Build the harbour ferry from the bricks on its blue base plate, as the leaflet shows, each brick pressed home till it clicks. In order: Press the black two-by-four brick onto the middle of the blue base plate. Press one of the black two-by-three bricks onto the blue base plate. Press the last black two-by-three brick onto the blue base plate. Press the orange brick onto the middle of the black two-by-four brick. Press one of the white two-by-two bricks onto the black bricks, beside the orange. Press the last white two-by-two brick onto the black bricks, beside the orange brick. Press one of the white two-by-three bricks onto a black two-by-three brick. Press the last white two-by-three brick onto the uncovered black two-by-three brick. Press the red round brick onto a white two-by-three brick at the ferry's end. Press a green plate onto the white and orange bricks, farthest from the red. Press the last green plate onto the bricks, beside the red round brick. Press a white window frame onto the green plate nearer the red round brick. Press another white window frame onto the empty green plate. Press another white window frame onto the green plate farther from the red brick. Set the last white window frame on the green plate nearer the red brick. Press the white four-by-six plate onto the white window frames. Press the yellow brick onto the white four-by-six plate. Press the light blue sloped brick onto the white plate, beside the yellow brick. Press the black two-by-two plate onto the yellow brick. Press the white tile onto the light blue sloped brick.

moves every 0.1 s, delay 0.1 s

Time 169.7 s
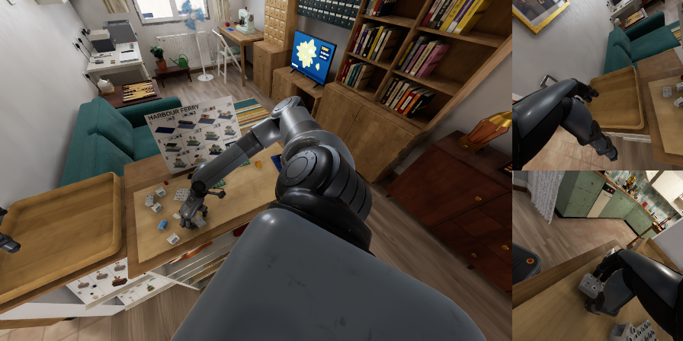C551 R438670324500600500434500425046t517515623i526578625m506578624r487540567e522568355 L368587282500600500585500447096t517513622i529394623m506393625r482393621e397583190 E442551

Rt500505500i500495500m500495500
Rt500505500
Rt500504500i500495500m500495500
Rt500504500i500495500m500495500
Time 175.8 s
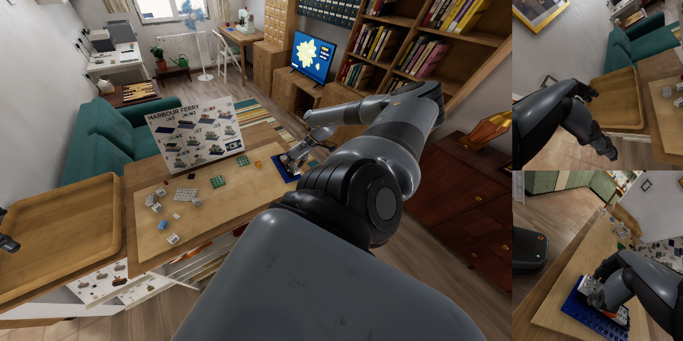C551 R543655384499600501407499464026t517524623i525567625m506567624r486543557e577548332 L368586282500600500585500447096t517513622i529394623m506393625r482393621e397583190 E442551

R500512499499502500500e505517495
R500513499e504518495
R500511500e502515497
R499509500e502511496
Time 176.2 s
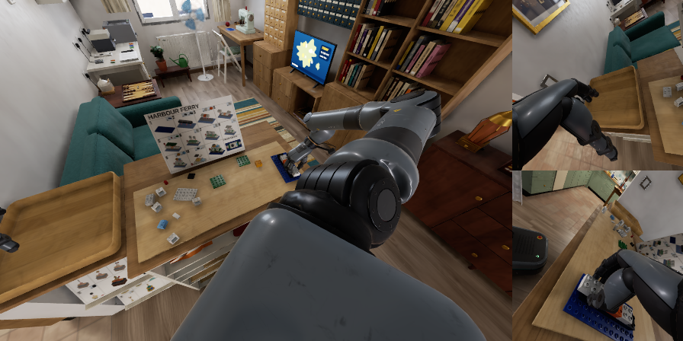C551 R544659383499600500406499465026t517524623i525567625m506567624r486543557e578553331 L368586282500600500585500447096t517513622i529394623m506393625r482393621e397583190 E442551

R499506500e502511497
R500502502
R501501502
R500501502
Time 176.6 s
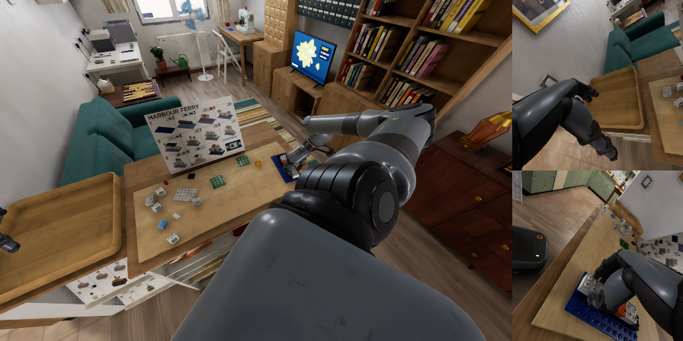C551 R543662384499600500406499465026t517524623i525567625m506567624r486543557e579558330 L368586282500600500585500447096t517513622i529394623m506393625r482393621e397583190 E442551

R499501502
R498501500
hold
R500500498
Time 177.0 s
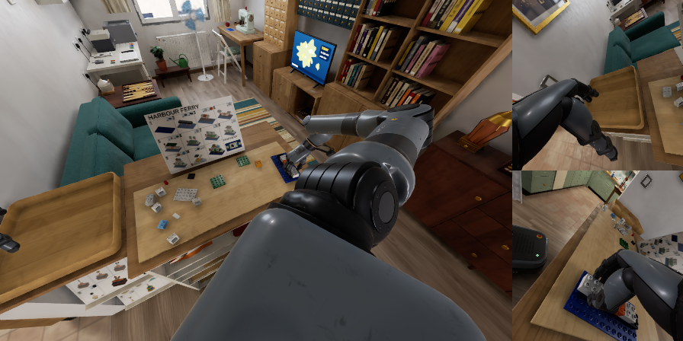C551 R543662384499600500406499465026t517524623i525567625m506567624r486543557e579558330 L368586282500600500585500447096t517513622i529394623m506393625r482393621e397583190 E442551

R501500498
R501501499
R500501500
hold
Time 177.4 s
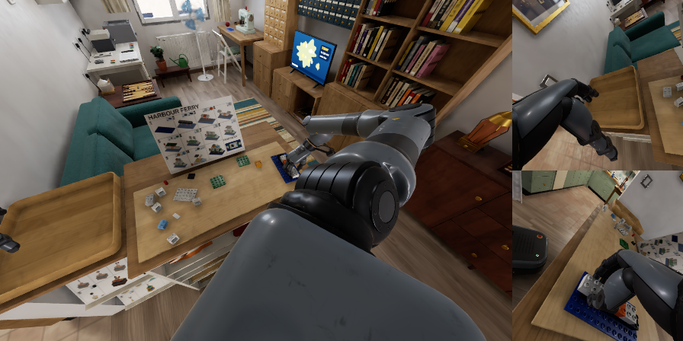C551 R543662384499600500406499465026t517524623i525567625m506567624r486543557e579558330 L368586282500600500585500447096t517513622i529394623m506393625r482393621e397583190 E442551

hold
R500501501
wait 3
R499501501
R497501501
hold
R499501500
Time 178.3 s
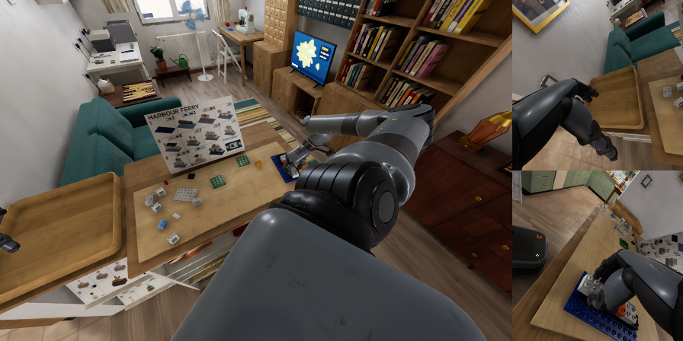C551 R543662384499600500406499465026t517524623i525567625m506567624r486543557e579558330 L368586282500600500585500447096t517513622i529394623m506393625r482393621e397583191 E442551

R501501500
R502501500
hold
R501500501
R500500501
R499501501
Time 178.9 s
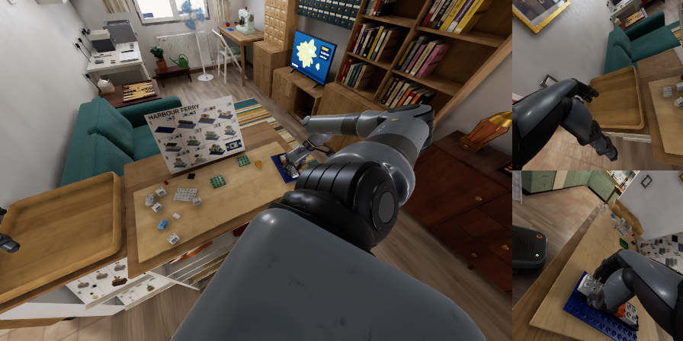C551 R543662384499600500406499465026t517524623i525567625m506567624r486543557e579559330 L368586282500600500585500447096t517513622i529394623m506393625r482393621e397583190 E442551

hold
R500500500
hold
hold
hold
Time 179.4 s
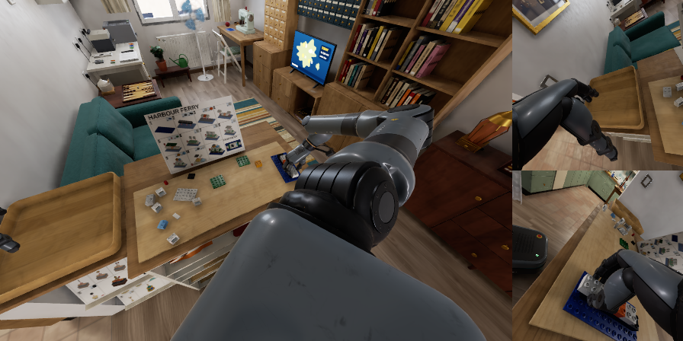C551 R543662384499600500406499465026t517524623i525567625m506567624r486543557e579559330 L368586282500600500585500447096t517513622i529394623m506393625r482393621e397583190 E442551

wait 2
R500503500t503527491i499486495m500488495
R500505500t504534487i499482494m500484494
R500507499500500499500t504535487
R500510499i499481494m500483494
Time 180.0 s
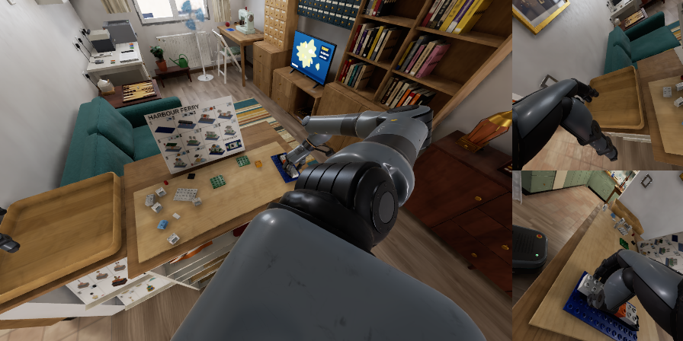C551 R543662385499600500406499465025t517525623i525566624m506567624r486543557e579559330 L368586282500600500585500447096t517513622i529394623m506393625r482393621e397583191 E442551

R500511500
R500510500
R501511500
hold
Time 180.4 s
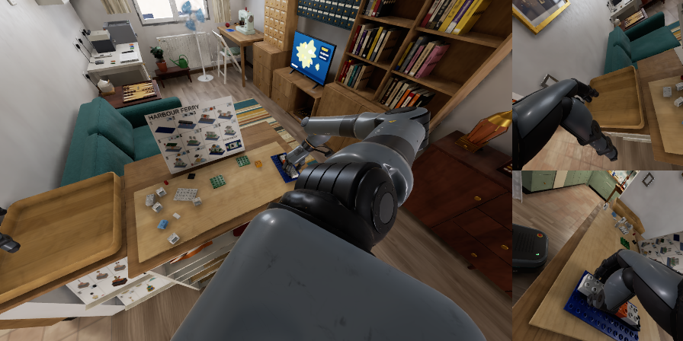C550 R542663385500600501406500465025t516524623i525566624m506566624r486543557e578560331 L368586282500600500585500447096t517513622i529394623m506393625r482393621e397583191 E442551

hold
hold
hold
R501506500
R501502500t503528491i499486496m500488495
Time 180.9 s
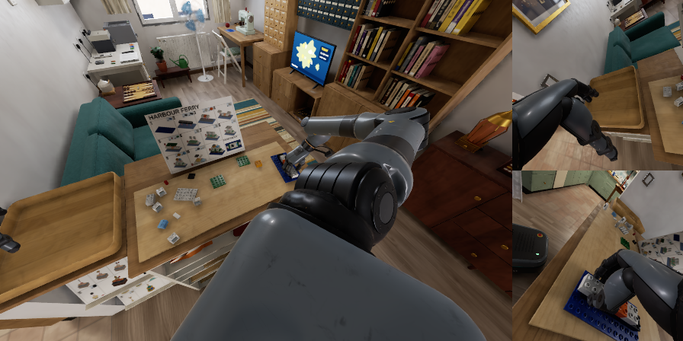C550 R543663385500600501406500465025t516524623i525566624m506566624r486543557e578560331 L368586282500600500585500447096t517513622i529394623m506393625r482393621e397583192 E442551

R501502500t501510498i500495499m500495499
Rt500499500i500501500m500500499
Rt500499500m500501500
R501502500t500498500i500502500m500502500 L501500501
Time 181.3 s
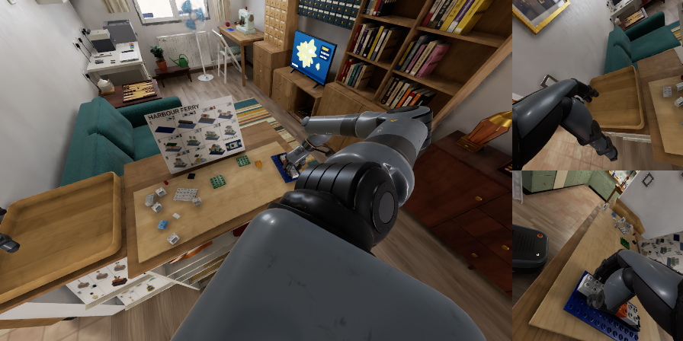C551 R543663384500600500406500465028t516522624i525567625m506567624r486543557e579559330 L368586282500600500585500447096t517513622i529394623m506393625r482393621e397583191 E442551

Rt500498500i500502500m500502500
Rt500495500i501506500m500505500r500499502
Rt500494500i501509500m500509500r500499505
Ri501507500r500499505
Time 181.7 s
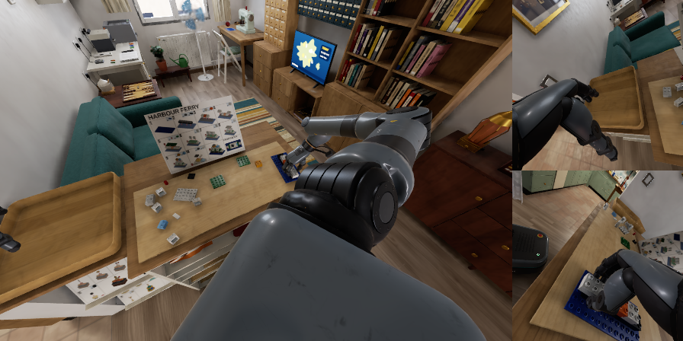C551 R543663384500600500406500465035t516519624i526571625m506571624r487542557e579560330 L368586282500600500585500447096t517513622i529394623m506393625r482393621e397583190 E442551

Rt500498500r500499505
Rm500501500r500499505
R499500500r500499505 L499500499
hold
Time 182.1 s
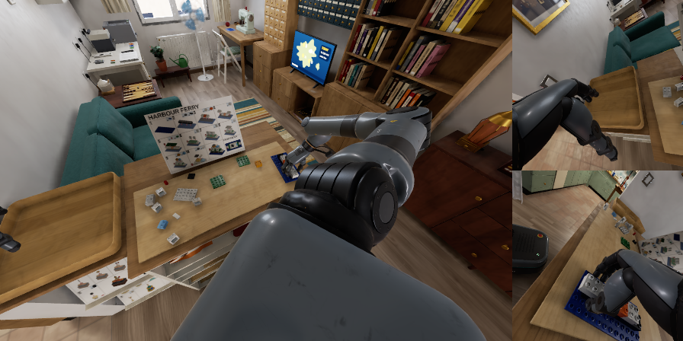C551 R543663384500600500406500465045t516516624i526577625m506578624r487541564e579560330 L368586282500600500585500447096t517513622i529394623m506393625r482393621e397583191 E442551

hold
hold
R500491500t500499500i500501500m500501500
R498481500
R489475501e505484496
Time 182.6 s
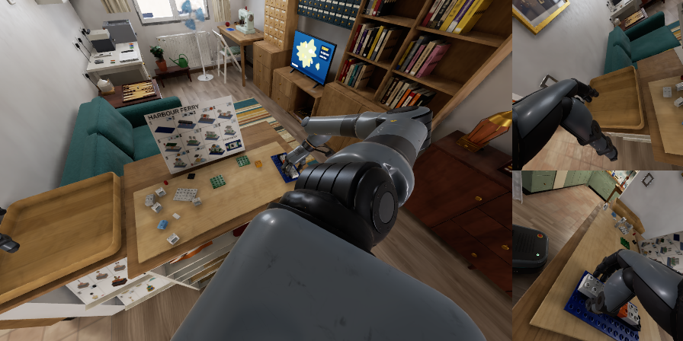C551 R543662384500600500406500465045t516516624i526577625m506577624r487540567e579559330 L368586282500600500585500447096t517513622i529394623m506393625r482393621e397583190 E442551

R477474502i500501500e504490496
R463483504e498498502
R451494505500501500500
R445500504 L500501501
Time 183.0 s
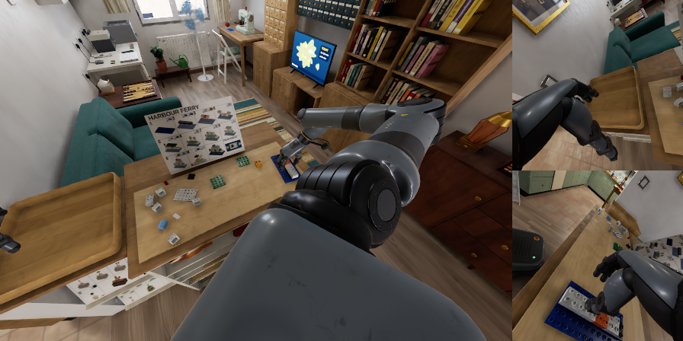C551 R533653385500600500406500465046t516515624i526578625m506578624r487540567e580555330 L368587282500600500585500447096t517513622i529394623m506393625r482393621e397583191 E442551

R444500501
R445500496e483500516
R446500492500501500500
R447500488
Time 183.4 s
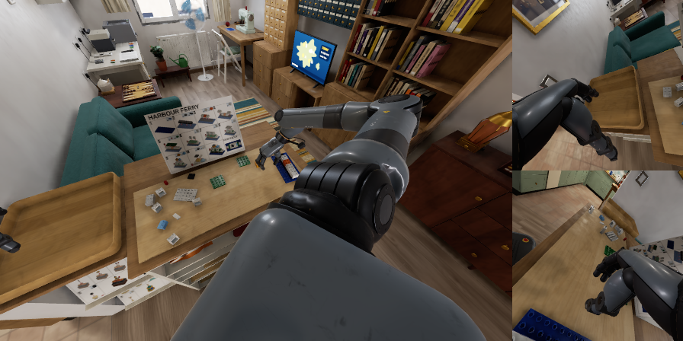C551 R510652385500600500406500466046t516515624i526578625m506578624r487540567e573555336 L368586282500600500585500447096t517513622i529394623m506393625r482393621e397583190 E442551

R447500486
R448501483501501501500
R448501481
R450500477
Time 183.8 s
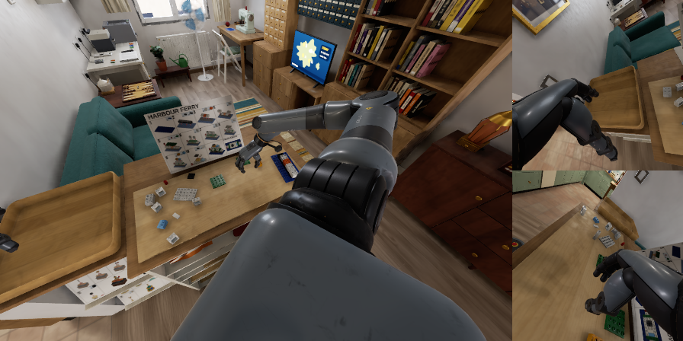C551 R487652380501600500405501468046t516515624i526578625m506578624r487540567e565557342 L368586282500600500585500447096t517513622i529394623m506393625r482393621e397583191 E442551

R451500475
R453500473500501501500
R453500472e482514507
R451501477500501500500
